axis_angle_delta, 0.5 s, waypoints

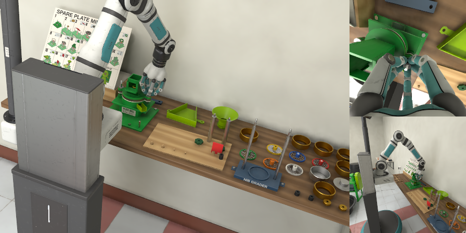R 539 -68 135, 1 18 -98, -60 -79 -15, 14, tips 0 -16 146, 14 -4 147, 9 12 146, -9 12 146, -15 -5 147. Base. Camera -1106 -655 1119, 82 22 -53, 34 -93 13

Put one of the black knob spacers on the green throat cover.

position: 0.0 0.0 0.0; gripper: 2.0; thumb: 0.0 -0.3 0.0; index: 0.3 -0.1 0.0; middle: 0.1 0.3 -0.1; ring: -0.2 0.3 -0.1; little: -0.3 -0.1 -0.1
base: 0.0 0.0 0.0
